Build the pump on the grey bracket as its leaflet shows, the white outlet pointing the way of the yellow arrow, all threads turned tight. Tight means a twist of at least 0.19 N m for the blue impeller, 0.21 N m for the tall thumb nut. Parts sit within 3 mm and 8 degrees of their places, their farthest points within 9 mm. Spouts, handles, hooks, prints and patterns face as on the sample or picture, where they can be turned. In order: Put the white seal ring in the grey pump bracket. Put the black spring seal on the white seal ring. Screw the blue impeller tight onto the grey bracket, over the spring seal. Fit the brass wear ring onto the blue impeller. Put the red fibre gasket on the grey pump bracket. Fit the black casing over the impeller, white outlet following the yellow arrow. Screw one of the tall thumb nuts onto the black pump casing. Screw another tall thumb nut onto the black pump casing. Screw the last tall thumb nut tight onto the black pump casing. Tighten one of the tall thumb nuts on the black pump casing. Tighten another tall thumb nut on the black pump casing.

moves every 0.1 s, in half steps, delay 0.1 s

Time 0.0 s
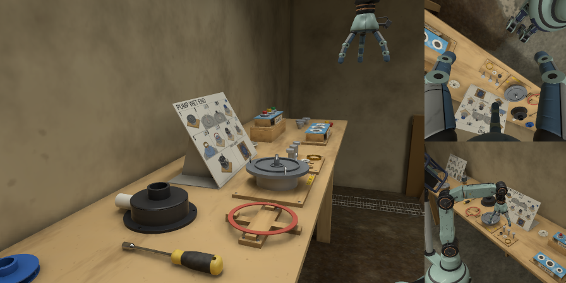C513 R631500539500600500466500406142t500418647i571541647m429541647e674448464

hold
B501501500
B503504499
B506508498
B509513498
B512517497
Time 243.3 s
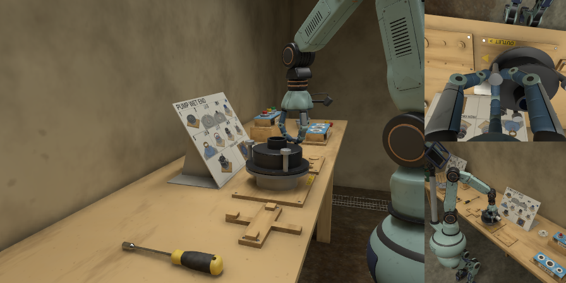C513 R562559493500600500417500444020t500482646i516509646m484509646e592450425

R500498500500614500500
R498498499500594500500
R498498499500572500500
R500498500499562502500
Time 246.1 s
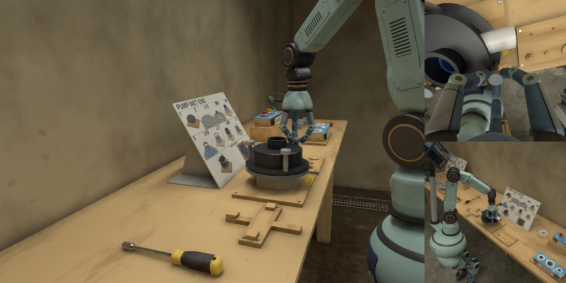C513 R562559493500600500594500534020t500483646i517508646m486511645e591450426

R501496503500520500500
R501498503500522500500i463485472m529476474
R501498503500522500500
R501496503500520500500
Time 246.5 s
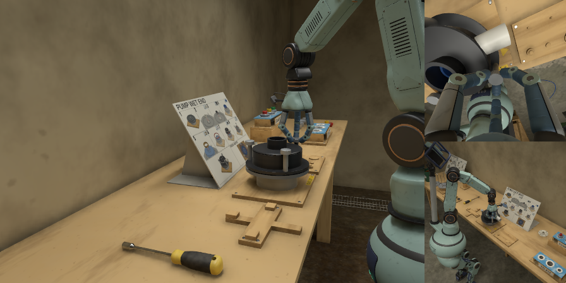C513 R562559493500600500598500519020t500482646i518508646m486511645e591450425

R500500500500494500500
hold
Ri463485472m529475474
hold
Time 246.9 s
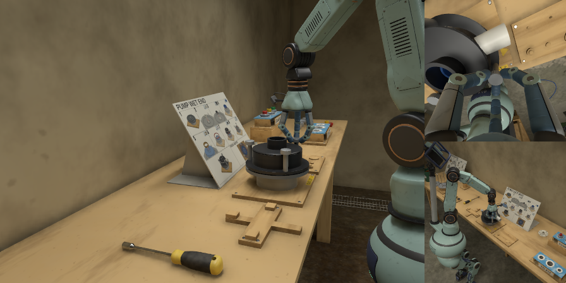C513 R562559493500600500598500520020t500483646i517508646m485510645e591450425

hold
R500500500500512500500
R500500500500524500500
R500500500500530500500
R500500500500530500500t501528483i462486472m528474474
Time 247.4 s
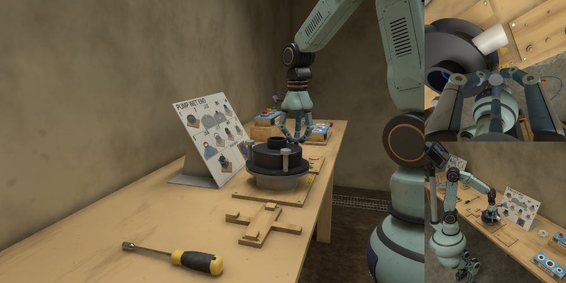C513 R562559493500600500600500510020t500483646i518508646m486511645e591450425

R502500501500522500500
R502500501500514500500
R500500500500512500500
R500500500500512500500t501528483i461488472m528473474
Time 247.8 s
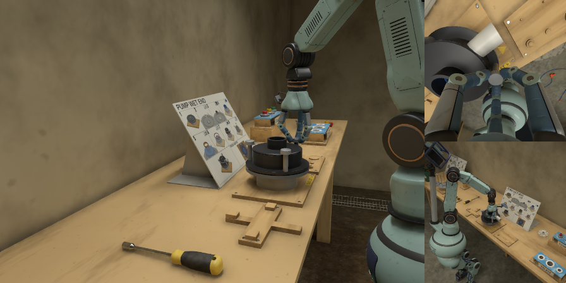C513 R562559493500600500600500496020t500483646i518508646m486511645e591450425

R502500501500512500500
R502500501500512500500
R502500501500512500500
R502500501500512500500
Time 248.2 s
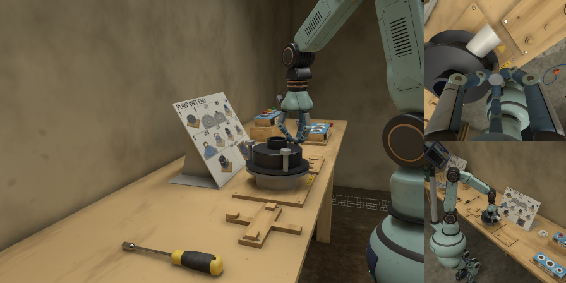C513 R562559493500600500599500489020t500482646i518508646m486511645e591450425

R500500500500498500500t501528483m527472474
hold
hold
Rt501528483i461489472
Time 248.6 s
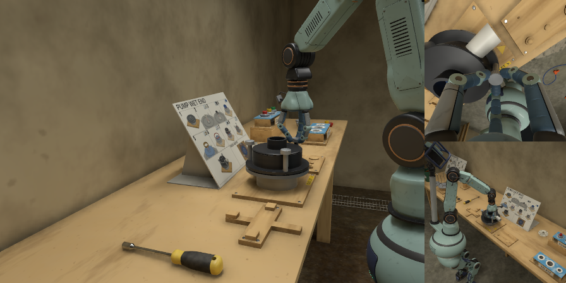C513 R562559493500600500600500491020t500483646i517508646m485510645e591450425

hold
Rt501519490i472489483m521481484
R500498500t500505498i493498497m505495497
R500494500t500498500i501501500m499501500
R500484500500500500500t500497500i502502500m497501500
R500474500500484500500t500496500i503502500m496501500
R501464498500444500500
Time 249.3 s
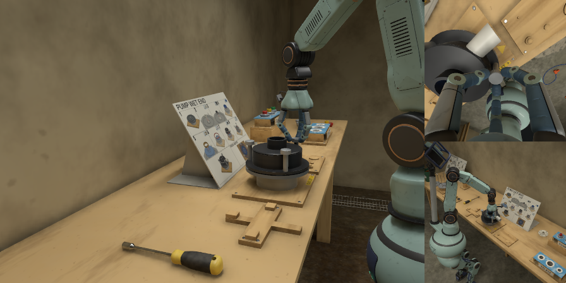C513 R562557493500600500600500490026t500480646i520509647m484512646e592450425

R499462493500410500500t500497500i502502500m497501500
R491466484500394500500t500498500i501502500m497501500
R485478473500394500500t500498500
R483490463500392500500
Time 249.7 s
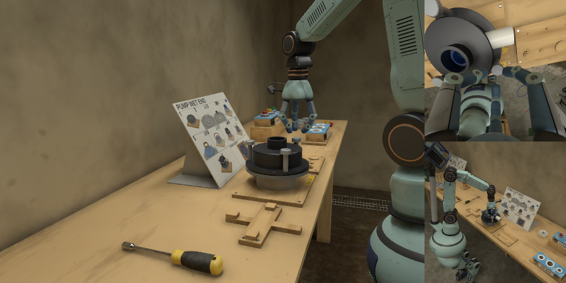C513 R561550491500600500589500546032t500476646i522511646m480513646e594449420

R481498460500392500500i500501500m498500500
R481500460500392500500
R480500460500392500500
R480500460500392500500
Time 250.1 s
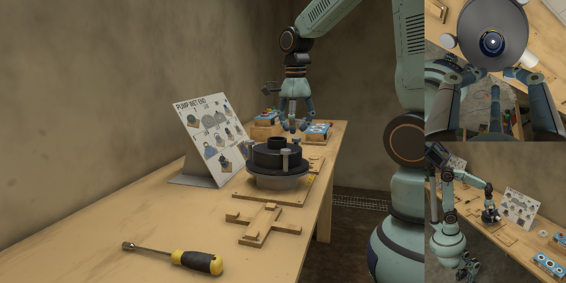C513 R557548483500600500528500596035t500475646i522512646m478513646e597448415

R480500460500392500500
R481500460498392499500t500499500
R481500460498394499500
R480500460500392500500
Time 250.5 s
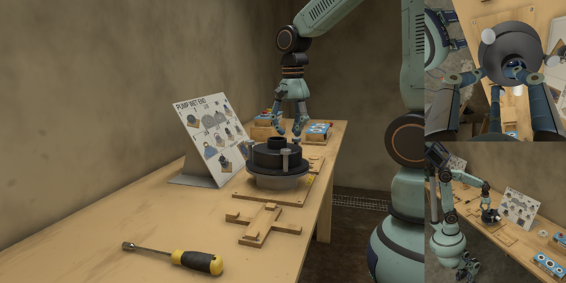C513 R553548474500600500450500587035t500475646i522513646m478513646e601448412

R480500460500392500500
R481500460500392500500
R483504463500392500500
R484514465500392500500
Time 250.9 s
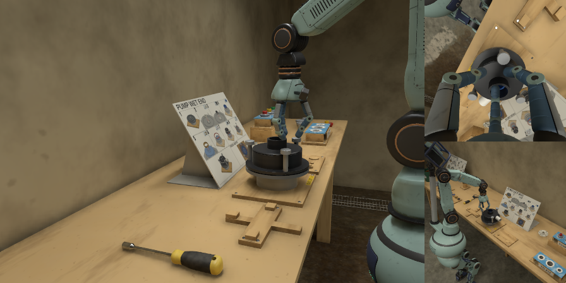C513 R549548466500600500406500534036t500474646i522513646m478513646e605448411

R487524473498396499500
R493532486498402499500
R497536497500410500500
R500532500499422502500
